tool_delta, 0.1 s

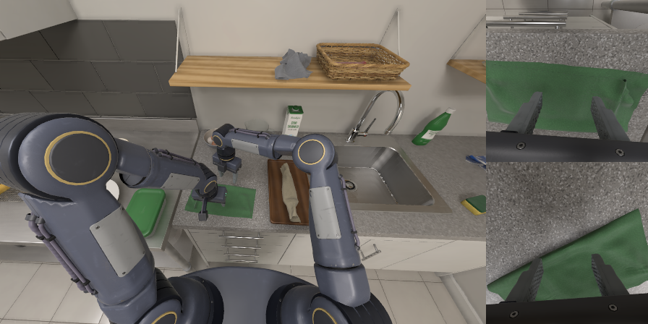R -64 620 470, -1 100 -5, 87 -2 -50, 60. L -111 619 346, 3 98 21, -99 0 12, 61. Base. Head 3 48. Camera 694, 0 74 67, 100 0 0

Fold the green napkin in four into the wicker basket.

R497495507500500488500 L501496506500500500500 B500500500
